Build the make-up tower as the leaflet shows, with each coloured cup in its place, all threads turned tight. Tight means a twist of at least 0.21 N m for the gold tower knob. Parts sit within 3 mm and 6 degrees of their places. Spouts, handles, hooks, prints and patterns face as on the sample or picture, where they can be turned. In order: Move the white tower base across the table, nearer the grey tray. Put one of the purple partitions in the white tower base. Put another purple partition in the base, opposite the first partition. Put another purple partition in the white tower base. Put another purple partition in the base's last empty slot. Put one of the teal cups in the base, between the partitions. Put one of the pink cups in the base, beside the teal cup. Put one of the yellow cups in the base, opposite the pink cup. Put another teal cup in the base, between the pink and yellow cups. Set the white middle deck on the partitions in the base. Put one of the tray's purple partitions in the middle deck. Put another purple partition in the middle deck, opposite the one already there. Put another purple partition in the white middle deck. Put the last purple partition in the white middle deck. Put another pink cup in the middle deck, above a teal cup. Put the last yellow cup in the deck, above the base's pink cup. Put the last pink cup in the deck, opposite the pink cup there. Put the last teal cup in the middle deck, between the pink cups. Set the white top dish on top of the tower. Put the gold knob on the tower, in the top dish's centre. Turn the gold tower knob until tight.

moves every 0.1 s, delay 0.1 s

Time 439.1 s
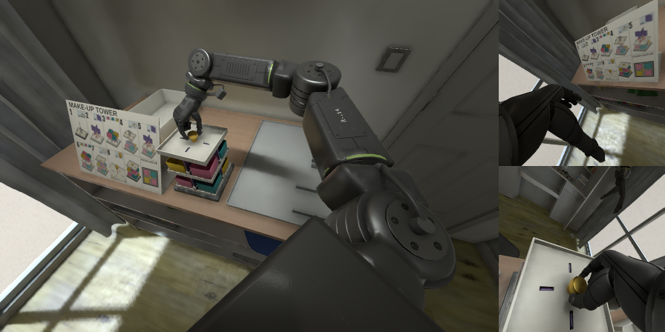C549 R456591359501600500420501439017t512518605i512559606m505536562r492533555l482533550e540548343 L381575279500600500561500421080t513510603i518411604m503410605r489410602l476412586e396515186 E462549

R501500500500558500500t502515497i502484495m500500497r500500498l500500498
R502499499500566501500t502518495i503481494r500500497
R502499499500568501500i503480494m500500497l501500498
R501499499500569502500m500500497r500500498l501500498
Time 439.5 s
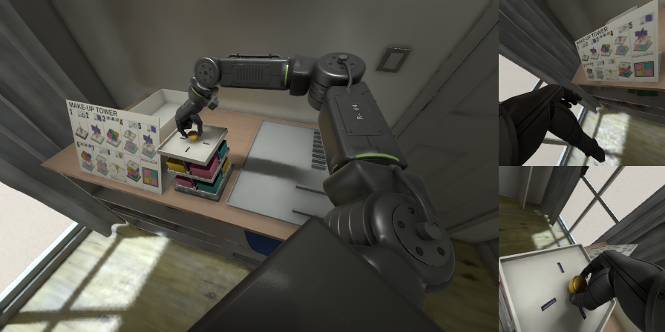C549 R456591359503600500400503503015t512520604i513559605m505536559r492533553l482533548e550541341 L381575279500600500561500421080t513510603i518411604m503410605r489410602l476412586e396515186 E462549

R501499498500569502500r500500498
R501499499501569502500m500500497r500500498l500500498
R501499499501570502500
R500499500502570501500t504516496m500500497r500500498l500500498
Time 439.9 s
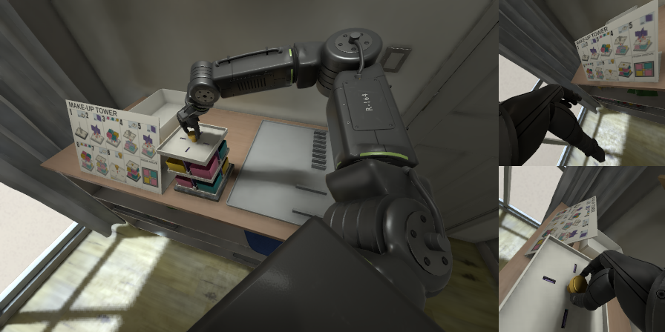C549 R456591359502600498430503571015t511520604i513559606m505536556r492533550l482533546e547533339 L381575279500600500561500421080t513510603i518411604m503410605r489410602l476412586e396515186 E462549

R500499500502570501500
R501499500502568500500
R501499499502551500500m500501499r499501499l500501499
R500499499502530500500
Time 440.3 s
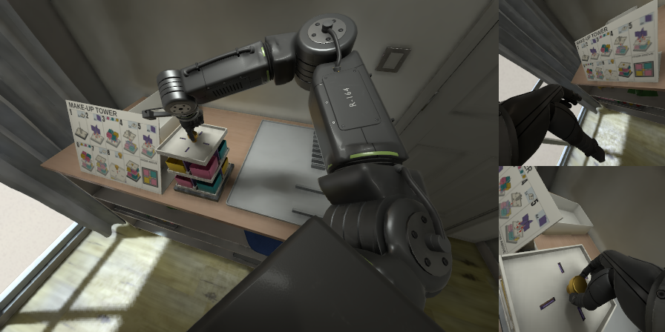C549 R456591359500600498494502600015t512519604i513558605m505537554r492533549l482533544e532529337 L381575279500600500561500421080t513510603i518411604m503410605r489410602l476412586e396515186 E462549

hold
hold
Rm500501499r500501499l500501499
hold
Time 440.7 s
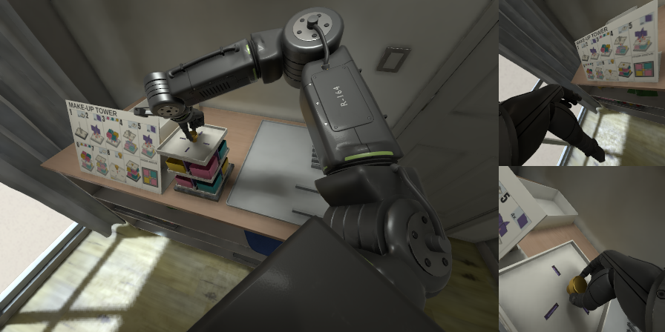C549 R456591359499600500505501600016t512519604i513558605m505537553r491534548l482534544e529528336 L381575279500600500561500421080t513510603i518411604m503410605r489410602l476412586e395515186 E462549

Rt501510498i501489497e496494496
R500498499500499499500t500501500i500499500m500499501r500499501l500499501
R500498499500489499500t500499500i500501500m500499501l500499501e503488495
R500498499500469499500t501498500i501501500
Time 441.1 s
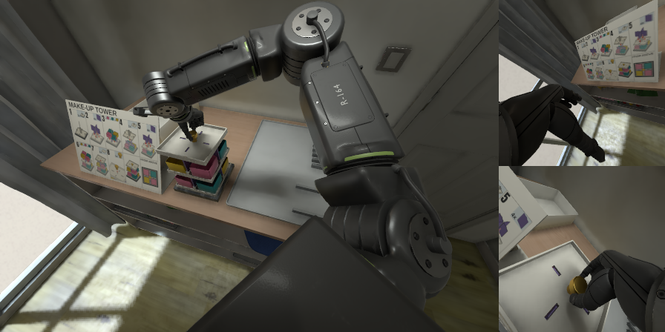C549 R456591359500600499503501600018t511518604i512559606m505537553r492534548l482534544e529525335 L381575279500600500561500421080t513510603i518411604m503410605r489410602l476412586e396515186 E462549

R501499498500449500500t501498500i501502500
R502499498500437500500t500497500i500502500
R503499499500432501500t500496500i500506500m500500503r500500502l500500501
R503499499500430501500t501497500i500504500m500500505r500500503e543522507
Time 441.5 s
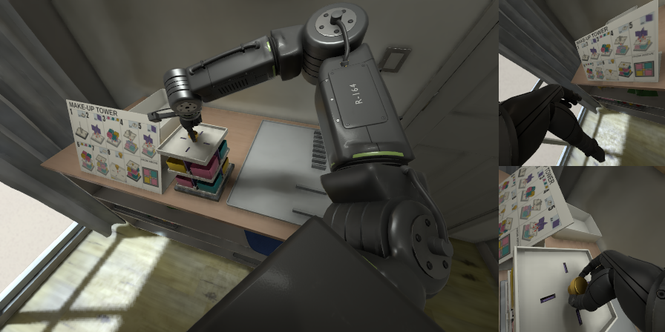C549 R456591358502600499445502583022t512515604i513562606m505537554r492534549l481534544e542528338 L381575279500600500561500421080t513510603i518411604m503410605r489410602l476412586e396515186 E462549

R502499500500430502500m500500505r500499503l501499505
R501498501501430502500m500500505r500500502l501499504
R500498501500430503500m500500504r500501503
R501498501500430502500r500501503
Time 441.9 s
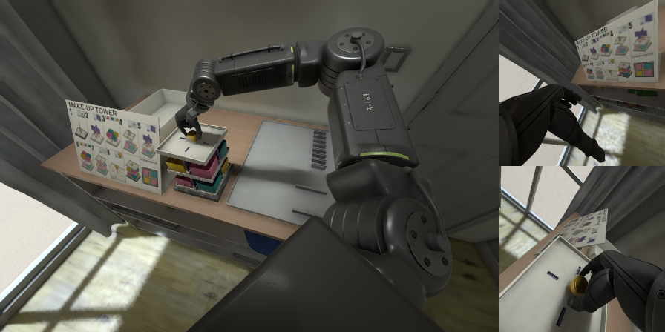C549 R456591359503600500402503521025t513514604i513565606m505537560r492533552l482533548e550537340 L381575279500600500561500421080t513510603i518411604m503410605r489410602l476412586e396515186 E462549

R501499500499430502500m500500502l500500501
R501499499499429502500r500500502l500500501e462524506
R500499498499439503500
R500498498499459503500
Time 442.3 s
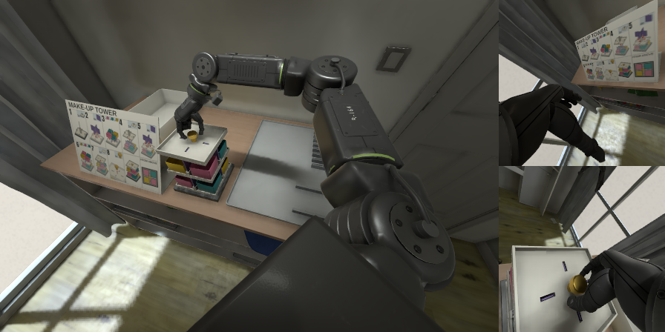C549 R456591359502600501415502448025t513513604i513565606m505537562r492534555l482533550e542546342 L381575279500600500561500421080t513510603i518411604m503410605r489410602l476412586e396515186 E462549

hold
hold
hold
hold
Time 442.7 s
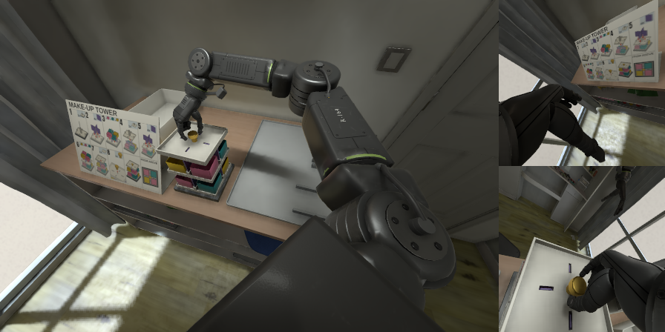C549 R456591359500600500425500434025t513513604i513565606m505537562r492534555l482533550e538547343 L381575279500600500561500421080t513510603i518411604m503410605r489410602l476412586e396515186 E462549

Rt500502500i500497500
R501500499500501499500t500505500i500494500
R501500499500502499500
R501500499t500505500i500494500
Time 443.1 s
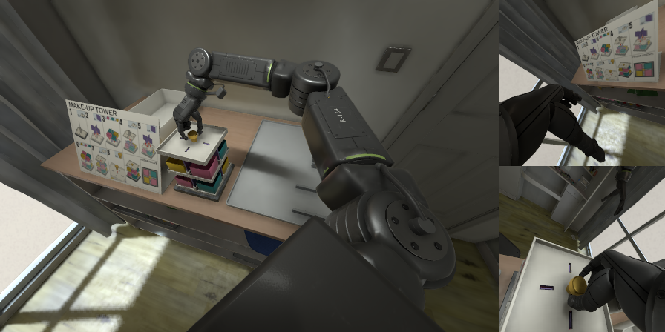C549 R456591359500600500425500434020t513517604i513561606m505537562r492534555l482533550e538547342 L381575279500600500561500421080t513510603i518411604m503410605r489410602l476412586e396515186 E462549

R501500500500505500500t500504500i500494500
R501500500500522500500t499500500i500497499
R501500500501542500500t501506499i501492498m500500499r500500499
R502500499501558500500t501513497i502485496m500500497r500500497l500500498
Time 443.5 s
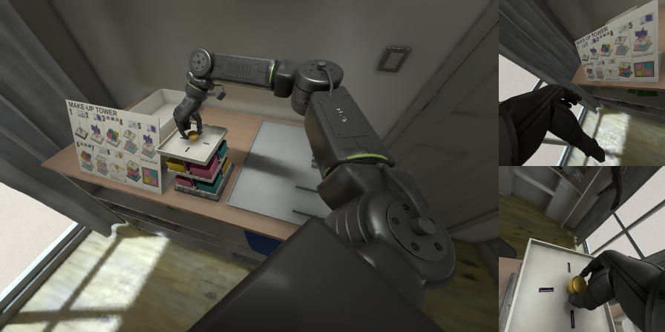C549 R456591359501600500413501450018t512518605i513559606m505537562r492534555l482533550e542546342 L381575279500600500561500421080t513510603i518411604m503410605r489410602l476412586e396515186 E462549

R502499499500566501500t502518495i502481494l501500498
R502499498500568502500m500500497
R501499498500569502500i502480494m500500497r500500498l501501498
R501499498500569502500r500500498
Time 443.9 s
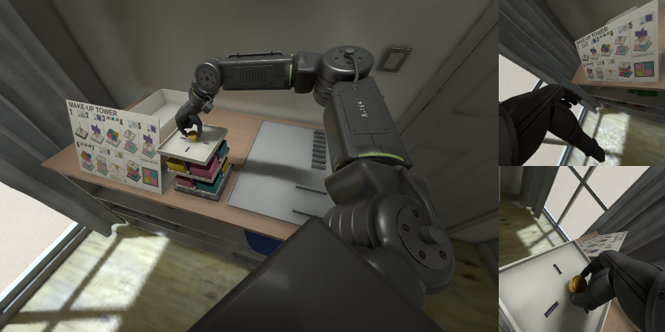C549 R456591359503600500402503522015t512520604i512559605m505537558r492534552l483533547e551538340 L381575279500600500561500421080t513510603i518411604m503410605r489410602l476412586e396515186 E462549

R500499499501569502500m500500497r500500498l500500498
R500499499501570502500r500500498l500500498
R500499500502570501500
R500499500502570501500m500500498r500500498l500500498
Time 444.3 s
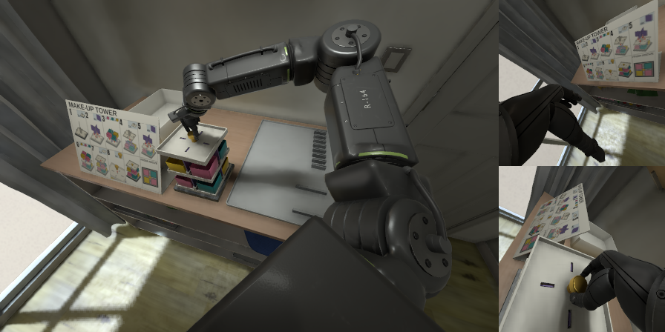C549 R456591359501600498445502583015t512520604i512559605m505537556r492534550l482534545e544530338 L381575279500600500561500421080t513510603i518411604m503410605r489410602l476412586e396515186 E462549

R501498500502568501500
R501498499502551500500
Rt503518495m500501498r500501499l500501499
R501499499501513500500
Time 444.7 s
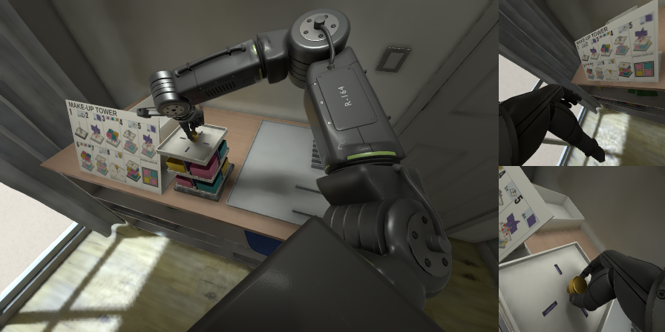C549 R456591359500600499502501600016t511519604i512558605m505537554r492534549l482534544e531528336 L381575279500600500561500421080t513510603i518411604m503410605r489410602l476412586e396515186 E462549

hold
hold
Rr500501499l500501499
hold
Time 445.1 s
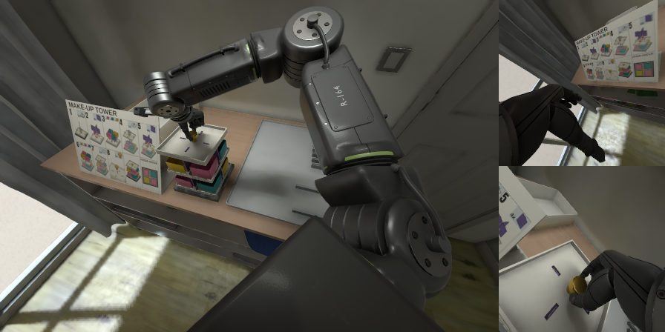C549 R456591359499600499506501600016t512519604i512558605m505538553r492535548l482535543e529528336 L381575279500600500561500421080t513510603i518411604m503410605r489410602l476412586e396515186 E462549

Rt502510498i502490497e496494497
R500498499500499499500t500501500i500499500r500499501l500499501
R499498499501488499500t500499500i500501500r500499501l500499501e502488495
R500498499501468499500t500498500i500501500
R501499498500449500500t500498500i500502500
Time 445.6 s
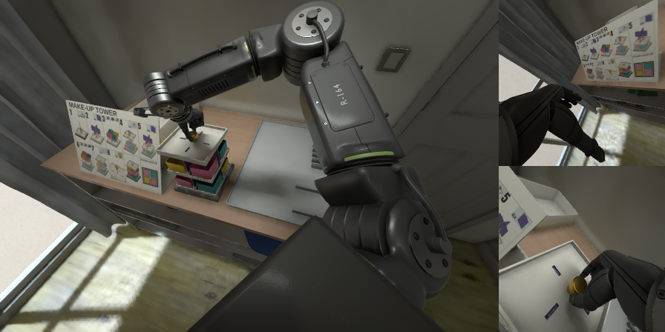C549 R456591359500600500499500600019t511518604i512560606m505538553r492534548l481534543e531525335 L381575279500600500561500421080t513510603i518411604m503410605r489410602l476412586e396515186 E462549

R502499498500437500500t500497500i500502500
R503499499500432500500t500496500i500505500m500499503r500500502l501499502
R503499499500430501500t501497500m500500505r500499503l501498503
R502499500500430501500t501499500m500500505r500499503l501499504e532526507
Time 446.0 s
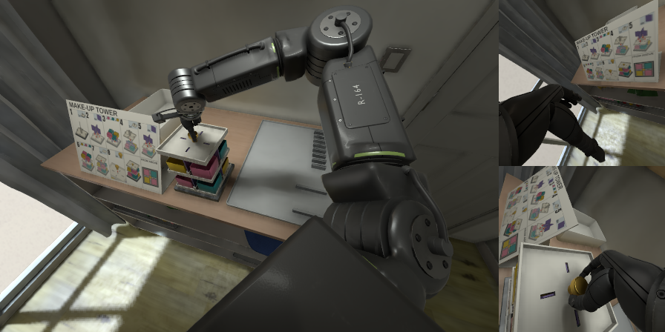C549 R456591358502600499437502578023t512515604i512563606m505537554r492534549l482534544e546530338 L381575279500600500561500421080t513510603i518411604m503410605r489410602l476412586e395515186 E462549

R501499500500430502500m500500505r500500505
R500498501500430502500m500499504r499501503l500500503
R500498501500430503500m500499504r499501503
R501498501499430503500r500500502
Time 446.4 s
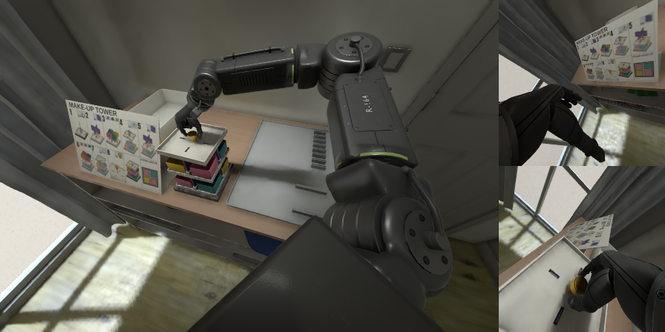C549 R456591359503600500401503511025t512514604i512565606m505537560r492534554l482533548e550540341 L381575279500600500561500421080t513510603i518411604m503410605r489410602l476412586e396515186 E462549

R501499499499430503500l500500501e462525507
R501499498499439503500
R500498497499459502500
hold
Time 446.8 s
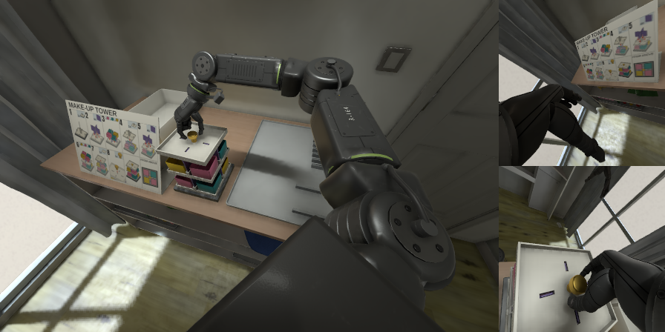C549 R456591359500600500418501443024t512514604i512565606m505537562r492534555l482533550e539547342 L381575279500600500561500421080t513510603i518411604m503410605r489410602l476412586e396515186 E462549

hold
hold
hold
R501500500t500502500i500497500
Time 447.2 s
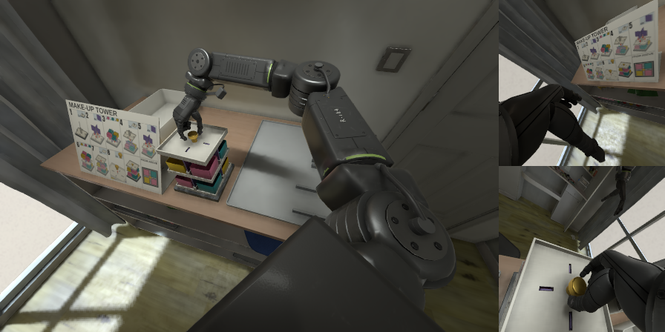C549 R456591358500600500425500434024t512514604i512565606m505537562r492534555l482533550e538548343 L381575279500600500561500421080t513510603i518411604m503410605r489410602l476412586e396515186 E462549

R501501500t500505500i500494500
R502501501501502500500
Rt500504500i500494500
R502500500500505500500t500504500i500494500
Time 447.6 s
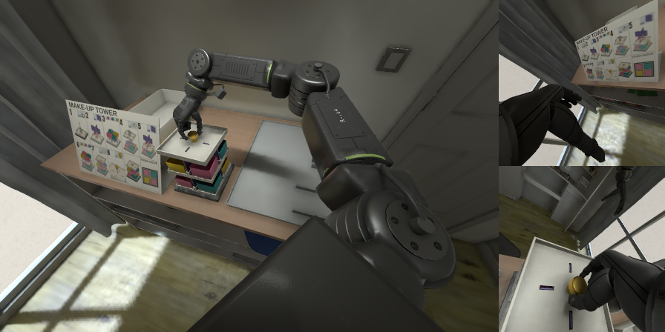C549 R456591359500600500425500434018t513518604i512561606m506537562r492534555l482533550e538548342 L381575279500600500561500421080t513510603i518411604m503410605r489410602l476412586e396515186 E462549

R501500500500522500500i501498499
R501500500500542500500t500502500i501495499
R501500500500558500500t501508498i502488497m500500499r500500499l500500499
R502499498500566501500t502515496i502481495m500500497r500500497l501500498
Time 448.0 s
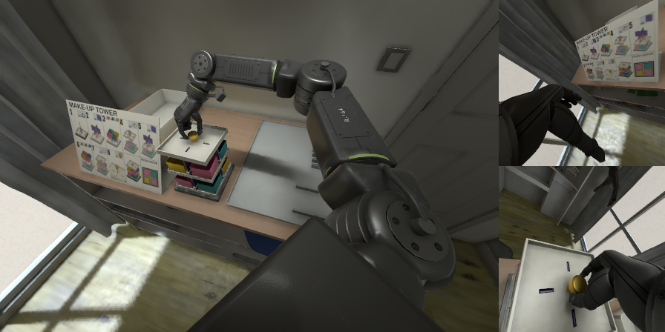C549 R456591359501600501409502458017t512519604i513560605m506537562r492534555l482533550e546546342 L381575279500600500561500421080t513510603i518411604m503410605r489410602l476412586e396515186 E462549

R501499498500568501500t503517495i503479494
R501499497500568502500m500500497l501500498
R500499497500568502500m500500497r500500498l500500498
R500499498501569502500r500500498
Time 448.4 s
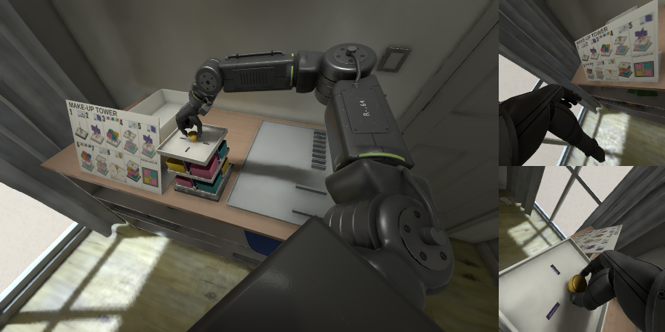C549 R456592359502600499405502531015t512521604i513559605m506537558r492534553l483533547e551536340 L381575279500600500561500421080t513510603i518411604m503410605r489410602l476412586e396515186 E462549

R500498498501570501500i502480494m500500497r500500498l500500498
R499498499502570501500
R499498499502570501500m500500498r500500498l500501498
R500498500502568500500t505516496m500500498r500500498
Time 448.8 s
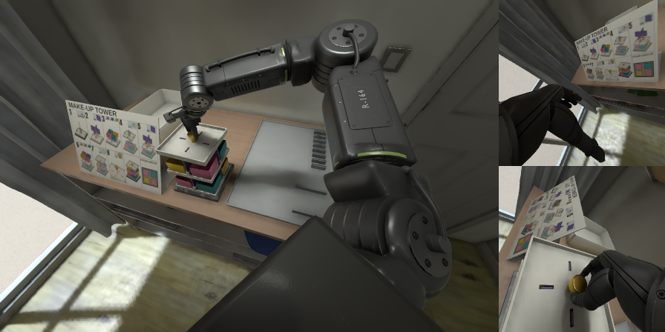C549 R456592359501600498453502588015t511520604i512558605m506537555r492534550l482533545e540530338 L381575279500600500561500421080t513510603i518411604m503410605r489410602l476412586e395515186 E462549

R500498499502551500500
R500498499502530500500
Rt505518495i503483495m500501499r499501499l500501499
hold
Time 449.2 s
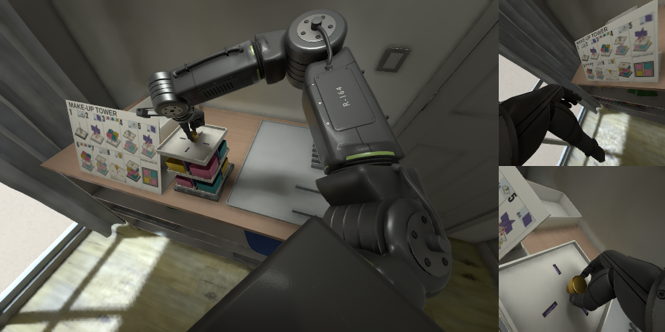C549 R456591359500600499504501600016t512519604i512557605m506537554r492534549l482534544e530528337 L381575279500600500561500421080t513510603i518411604m503410605r489410602l476412586e396515186 E462549

hold
hold
R498498499500499499500t502510498i501490498e494492495
R497498499501495499500t500501500i500499500e495488493
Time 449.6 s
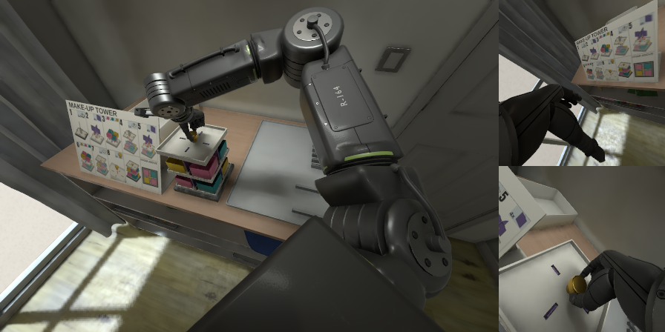C549 R456591359500600500506500600016t512519604i513558605m506538553r491535548l482535543e529527336 L381575279500600500561500421080t513510603i518411604m503410605r489410602l476412586e395515186 E462549

R497498499501477499500t500499500i500501500e510488496
R498498499501456499500t501498500i501501500
R500498499500441499500t501498500i500502500
R502499499500433500500t501498500i500502500
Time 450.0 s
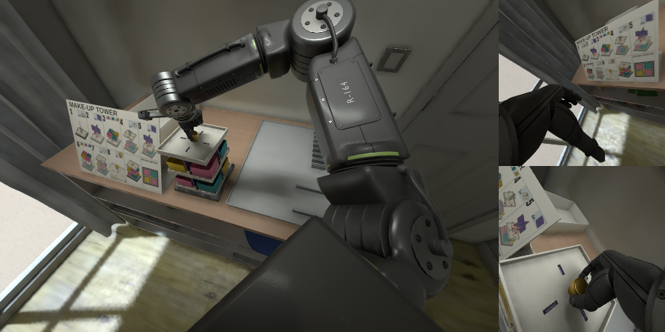C549 R455591359501600500469500595020t512517604i513560606m506538553r491535548l482535543e536525336 L381575279500600500561500421080t513510603i518411604m503410605r489410602l476412586e396515186 E462549

R503499499500431501500t501496500i500505500m500499503r500500502l500500501
R503499499500430501500t501497500m500499506r500499503l500500503
R502498500500430501500m500498506l500499503
R501498501500430502500m500500505r500500505l501498505
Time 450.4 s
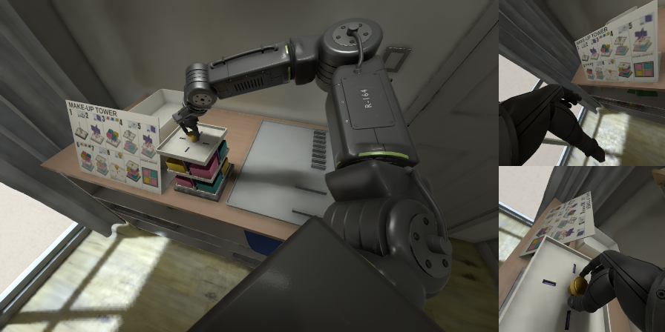C549 R456591358503600500412502547024t512513604i513564606m506536558r491534551l482535546e549533339 L381575279500600500561500421080t513510603i518411604m503410605r489410602l476412586e395515186 E462549

R500498501500430503500m500500504r500500504
R501499501500430503500e484534509
R501499500499429503500t500501500r500500502
R500498499499432502500l500500501e455518504
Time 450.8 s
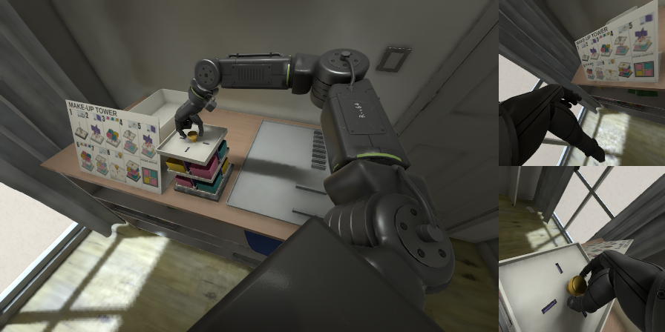C549 R456591359502600501404502472025t513513604i513565606m506536562r491534555l482533549e546544342 L381575279500600500561500421080t513510603i518411604m503410605r489410602l476412586e395515186 E462549

R500498497499450502500
hold
hold
hold
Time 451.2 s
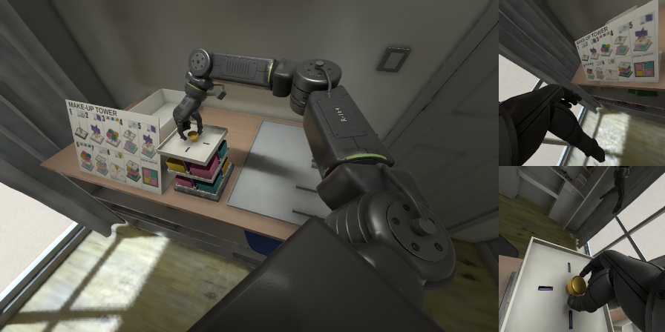C549 R456591359500600500425500434024t513514604i513565606m506536562r491534555l482533550e538547342 L381575279500600500561500421080t513510603i518411604m503410605r489410602l476412586e396515186 E462549

R501499499500499500500
hold
R500500500
hold
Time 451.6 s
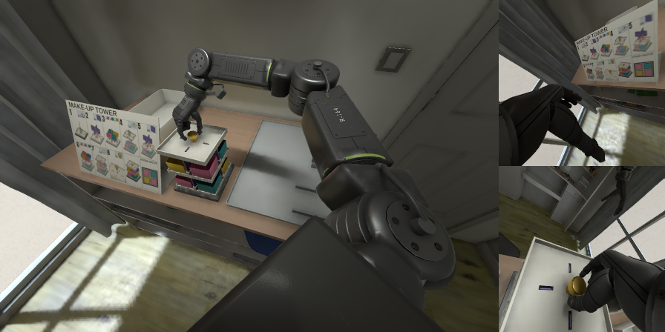C549 R456591359500600500425500434024t513514604i513565606m506536562r491534555l482533550e537547342 L381575279500600500561500421080t513510603i518411604m503410605r489410602l476412586e396515186 E462549

hold
R502499499t500505500i500494500
R503500499500501500500
R503500499500502500500i500494500
R503500499500503500500t500504500i500494500
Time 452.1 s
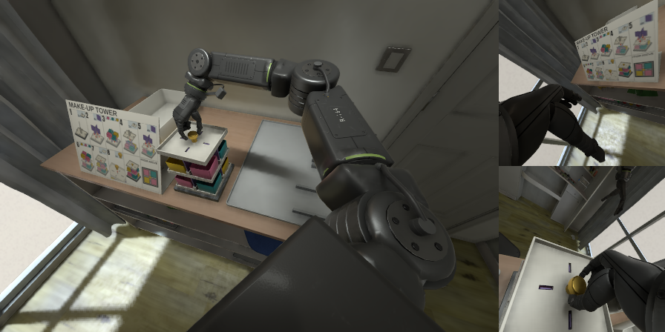C549 R456591359500600500425500434018t513517604i513560606m506536562r491534555l482533550e538547342 L381575279500600500561500421080t513510603i518411604m503410605r489410602l476412586e396515186 E462549

R502500499501510500500t501506499i501492498
R502500499501522500500t502520495i503478493m500500498r500500498l500500498
R501500499500533500500t504532487i506467484m500500497
R502499499500540500500t504535485i506465482r500500497l501500498
